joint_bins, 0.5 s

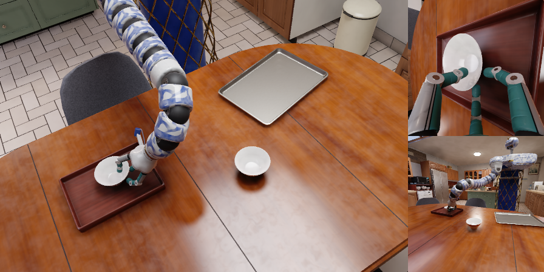R joints 59 23 -30 3 -57 -37 -67, 717 -590 54, -38 -55 -75, 43 61 -67, 34, tips 0 -25 146, 21 13 146, -21 13 146. Torso joints 513. Camera 1448 -650 1027, -58 27 -77, 51 86 -7

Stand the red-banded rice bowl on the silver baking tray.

116 134 120 128 139 125 121 61 128 128 128 128 128 128 128 128 128 128
